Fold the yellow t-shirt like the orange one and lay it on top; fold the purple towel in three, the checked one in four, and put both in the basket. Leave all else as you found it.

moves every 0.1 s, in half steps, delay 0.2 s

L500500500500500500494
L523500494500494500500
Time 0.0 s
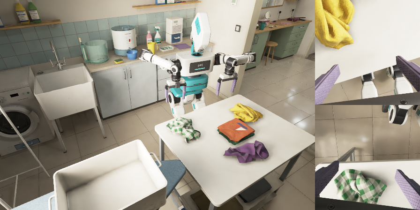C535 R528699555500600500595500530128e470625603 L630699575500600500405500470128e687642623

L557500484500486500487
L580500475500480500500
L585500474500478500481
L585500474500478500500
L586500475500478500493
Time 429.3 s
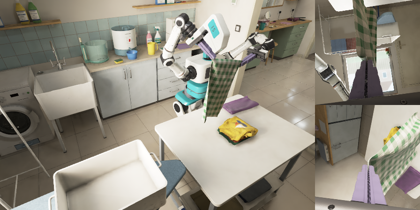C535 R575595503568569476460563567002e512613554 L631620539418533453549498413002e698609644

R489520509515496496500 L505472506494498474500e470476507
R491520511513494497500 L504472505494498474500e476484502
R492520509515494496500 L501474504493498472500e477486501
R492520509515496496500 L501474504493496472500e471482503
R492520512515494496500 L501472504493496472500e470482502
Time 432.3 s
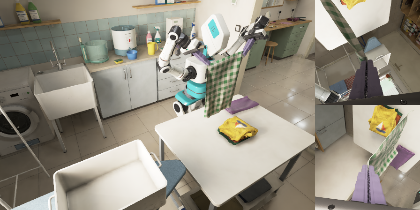C535 R570606509575566500459547578002e506623549 L633606542446562443544463418002e681597647

hold
hold
hold
R500514497506498501500 L502514499507498496500
R500528497511498504500 L502530499516496492500
R501536494514500504500 L502536496519494489500
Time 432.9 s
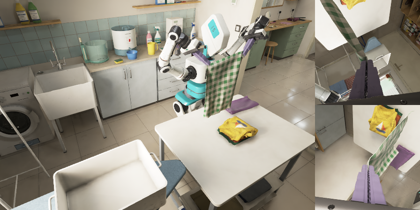C535 R570606509575566500459547578002e506623549 L633606542446562443544463418002e681597647

R499534496513500503500 L503534497518494490500e487502472
R500532497513498503500 L503532497518494490500e487506469
R503532497514498504500 L503532497519496489500e479504468
R502534496514498504500 L503534497518496487500e470502467
R499536496512500505500 L502536496518496485500e467502467
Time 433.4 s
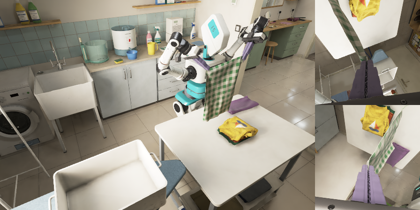C535 R570614508574567508457538582002e504627547 L633614541455575452545473415002e676597640

R502534496512500505500 L502536496518496485500e464506463
R505534496514498504500 L503534495518496485500
R502534496515498503500 L505536496518494485500
R502532496514500504500 L503532497518496485500
R500518497 L502520499511498491500
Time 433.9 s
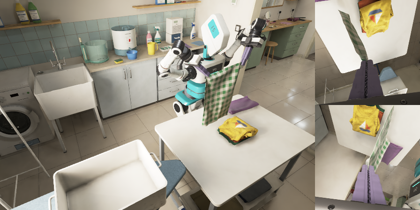C535 R571623507571568516455527585002e504630545 L634623540466586463546481413002e667599630

R502506499
R501500502 L501500502500500500500
hold
hold
hold
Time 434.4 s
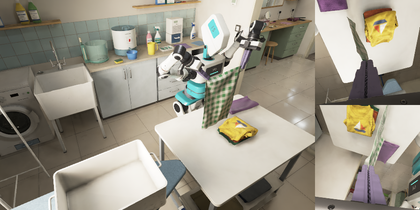C535 R571628506570568522454520587002e504632544 L635628540474592471547486413002e662601625

hold
hold
hold
hold
hold
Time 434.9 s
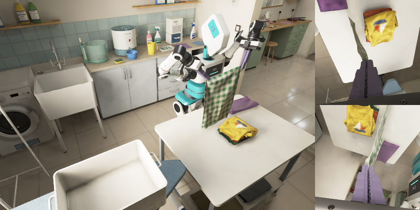C535 R571628506570568522454520587002e504632544 L635628540474592472546486413002e662601625

hold
hold
hold
hold
hold
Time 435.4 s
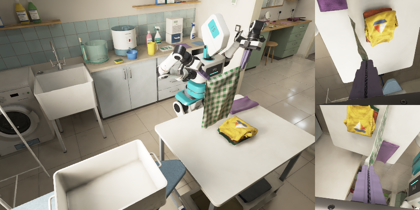C535 R571628506570568522454520587002e504632544 L635628540474592472546486413002e662601625

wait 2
R505512488497500497500 L508512488499500498500
R509524480495500497500 L513524481
R501530492 L503532495
R492530515503500500500 L492530515503500500500
R486530527504500502500 L486530527504500499500
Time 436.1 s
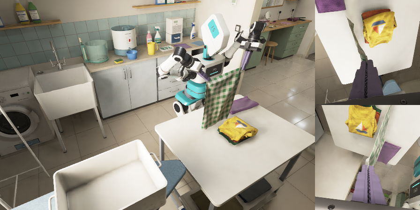C535 R572630504571568520454522586002e504633544 L636631538475592471546485413002e663601624

R483532527504500502500 L485530528506500501500e522492523
R483532530505500503500 L484532531507498502500e522494520
R481532534507500505500 L483532535507500502500
R481532537507500505500 L481532537508500501500
R480532535508498504500 L480530535508500501500
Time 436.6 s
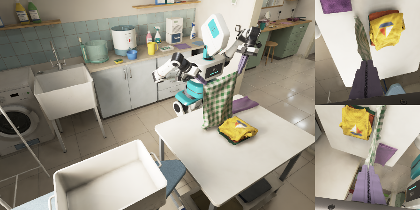C535 R569639510570568522454519587002e496642546 L633640544475593474547489412002e668599630

R481532534507498502500 L481532534507500502500
R483530533505500503500 L483532533507500502500
R484530531505500503500 L484530531507500502500
R483530530507500505500 L483530530507500502500
R483530530507498505500 L484530531507500502500e518504506
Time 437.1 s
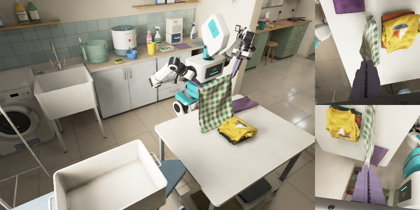C535 R564648519568569526454513588002e490653549 L628648553474595480547495412002e671597636

R483530530505498503500 L484530531507500502500e519504505
R483530530505500503500 L485530528507500502500
R485530528505500503500 L485530528505500503500
R485530528 L485530528505502503500
R485530528504500505500 L485528528505500503500
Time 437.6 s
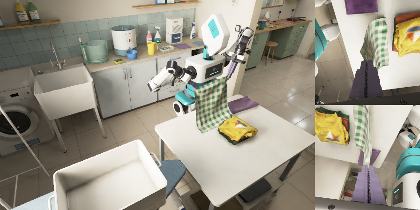C535 R559656527566570529453507588002e487664551 L624657561473595486547501412002e675597638

R485530528504500505500e492528515 L485530528505500503500
R485530528505498503500e485524526 L485530528505500503500
R485530528505500503500e483520530 L485530528505500503500
R485530526504500505500e485518528 L486530527507500502500
R485532526504498505500e486518527 L486530527507500502500
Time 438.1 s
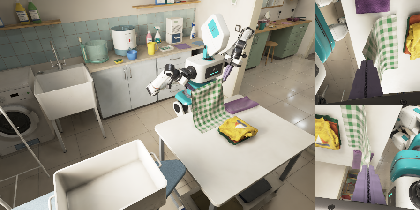C535 R555664535564570532453503588002e485673555 L619665569470595490547506412002e677597641

R486532527504498505500e486518530 L486532527505500503500
R486532527504500505500e484514534 L486532527505500503500
R486532527504500505500e487516532 L486532527505500503500
R485532526504500505500e487518534 L486532527505500503500
R485532526504498505500e488514533 L485532526505500503500
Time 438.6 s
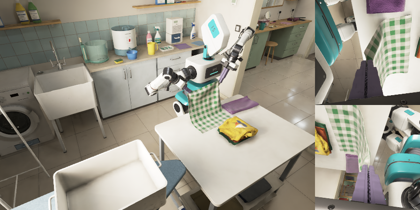C535 R552673542561572534453498588002e481678563 L616673577468594495547512412002e679598642

R483532527504498505500e487508537 L485532528505500503500
R485530526502500506500e488510536 L488530526504500502500
R492518515e494508521 L492518515
R498506504 L497506505501500502500
hold
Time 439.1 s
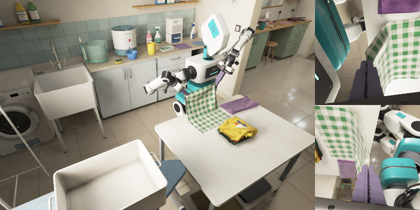C535 R547682550558573536453494588002e478682573 L612682584465594499547517413002e680598641

R500500500
hold
hold
hold
hold
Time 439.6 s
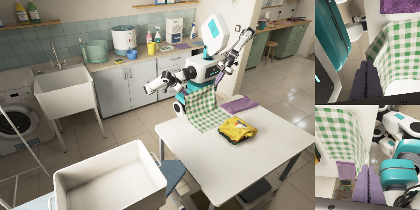C535 R547683550558573536453494588002e478682574 L611683585465594500546517413002e680598641

hold
hold
hold
hold
R507512489 L507510489
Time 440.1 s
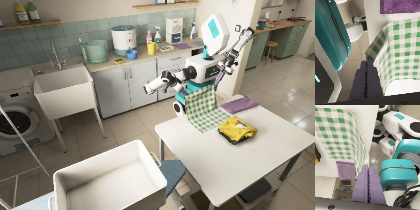C535 R547682550558573536453494588002e478682574 L611683585465594500546517413002e680598641

R515522477501498502500 L515522480
R518526472 L518528475
R518526472500500503500 L518526475
R517526473 L516526476
R517526473500500503500e507500481 L516526476e497508481
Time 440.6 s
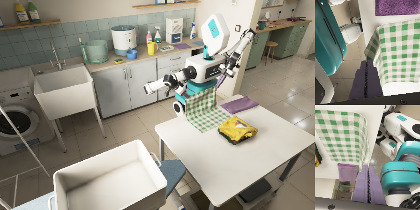C535 R550687546557573537452492587002e478681572 L614688580465594500546518413002e681600638

R517524470 L518524475502498499500e496508480
R518522469500500503500 L518522472
R518522469501500504500 L520524471503498500500
R518522469 L520522471
R518522469500500503500e511494475 L518522472503500500500
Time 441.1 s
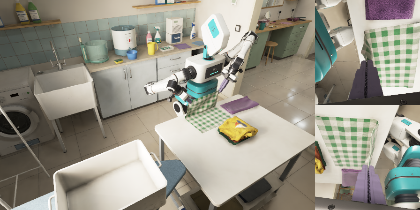C535 R555694538555575538452491587002e479679567 L619694573465594501547518414002e682603632

R518522469501500504500 L519522473
R520522468 L520524471503500500500
R518524469501500504500 L520524471
R517524470 L518526472
R517526470501498504500 L517526473502498499500
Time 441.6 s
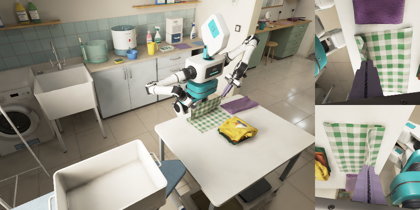C535 R560700529552576539452488587002e482675560 L624700565464593503547521414002e683609624

R517528470 L515528474503498500500
R517528470503500503500 L518528475503500500500e497520474
R517528473501500504500 L519528473503500500500
R517528473501500504500 L517528473
R517528470501500504500 L517530473503500500500
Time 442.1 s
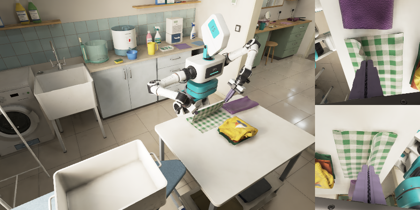C535 R564706522549577541451486586002e486668553 L628707559464593505548523415002e684615618

R517528470 L518528475
R515532474501500504500e524472475 L516530476503500500500e499514490
R513534478501500504500e525468474 L513534478e496528477
R514532476501498504500 L513536478504500499500
R514534476 L512536480
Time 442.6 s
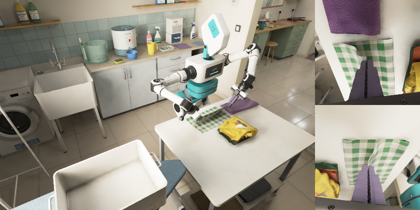C535 R569715515546578543451482585002e492661545 L633715552464593507548525416002e684622611

R513536478501500504500 L513534478503500500500e505540478
R512536480499500506500e534476475 L513534481503498500500e512546480
R510534481501500504500e536474475 L513536484504498499500
R508534485501500504500e538474476 L510536487506500501500
R507538486501500504500e541482474 L508536488
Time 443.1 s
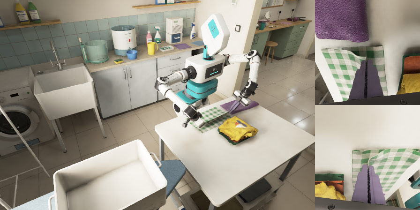C535 R573725508542579544451479585002e501654538 L637726546464593510548528417002e684633605

R507534486501500504500e537484479 L508534488503500500500
R504520492e525492487 L505522493503500500500e501528489
Re509498495
hold
hold
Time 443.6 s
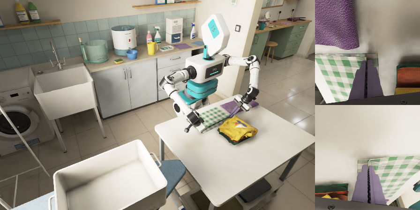C535 R574732505540579546451476584002e510649533 L638733543464592514547531418002e683642600

R506510498 L506506498
R510514497 L512510498
L510510499
hold
R499506498
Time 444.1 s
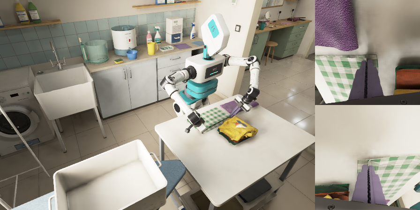C535 R576733505540579546451476584002e511649532 L639734543463592514547531418002e684643600

hold
R499506498500500503515 L504506499500500497515
R499504498
R497502497 L503504500
hold
hold
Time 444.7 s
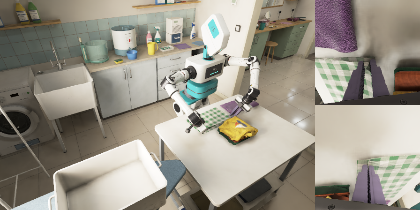C535 R576733505540580546452476584002e512649531 L640735543464592514548531418017e684644600

hold
hold
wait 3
R504494492496498498500 L505494491495500497500
R509488482492498496503 L510488481491500495503
R509484477492500496500 L512484480488500495500
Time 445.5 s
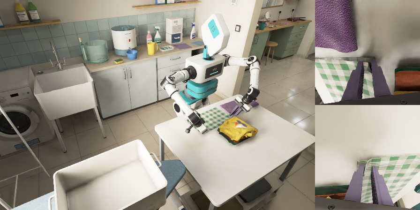C535 R576733505540580545452476584017e512649532 L640734543464592514548531418017e684643600

R506482479490498498506 L510480481486498493505
R501466489486490502500 L502466490489492491500
R494448499481482503503 L497450500493484488504
R491440505478478505500 L493442504495478488500
R491442505478478505503 L491444505497476490503
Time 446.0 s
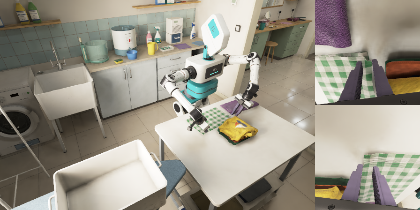C535 R577726500538584538446486583026e512646532 L642727539471596503553518417026e684637603

R496452501481476503500 L488462507499474493500
R499462496484474500503 L488478510502470496503
R502468493487474500500 L488486510505468496500e475468511
R502468493487474500504 L489486509504468499503e475470511
R501468494486474499500 L491486511504468499500e485478510
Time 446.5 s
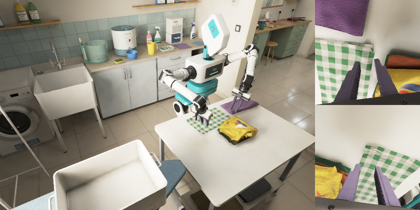C535 R576714500530591530431498572032e509639537 L639717540479598495571512431032e679623608

R501466494486474499503 L489486512504468499504e493484511
R502468496486474499500 L488484510504468499500e491482511
R502468493484474500503 L488484510503468497503e481478511
R502468493484472500500 L488486510503466497500e475476511
R502466493486472499503 L489486512504466499503
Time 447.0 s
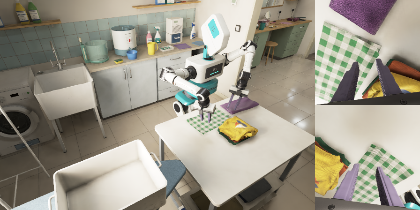C535 R576704498523594524414508551042e510635538 L636712543482598493590513459042e675616611

R502468493487474500500 L491486511504468499500e482482510
R502468493487474500504 L489486512506468498504e486488509
R502468493486474499500 L488484510505468496500e484486508
R502470493486476499500 L489486509503470497500e486486509
R503480497492486499500 L492492506502482499500e494492505
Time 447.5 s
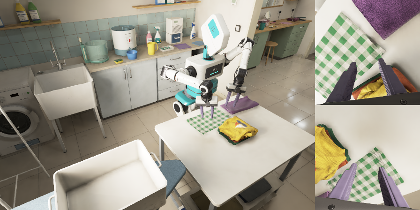C535 R577696497518597517405513528049e511632539 L634709546486599492598512487049e669611614

hold
hold
R499502498500500500500
hold
B499500499
B495500489
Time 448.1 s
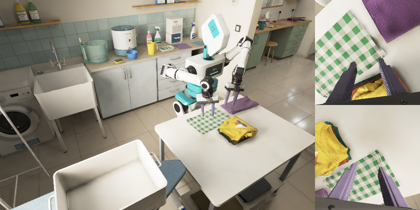C535 R577692496517598512402515516049e511630540 L632707548489599492599511501049e667609615

B488500472
R497498503 B481501455
R494498502 B477501447
B477501449
B482501460
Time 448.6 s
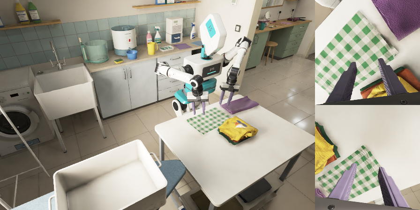C535 R560692503518598511405515526049e501630550 L619707549488599493599511491049e663609614

L502500499 B490500478
R504500499
R506502498 L503502497
hold
hold
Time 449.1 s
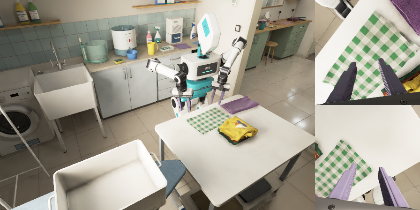C535 R543692513519598508408515535049e486630569 L607707552488599494598511481049e654609612

hold
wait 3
R497498500
R494498499
R490496501499502498500
R484496500497502497500e487500513
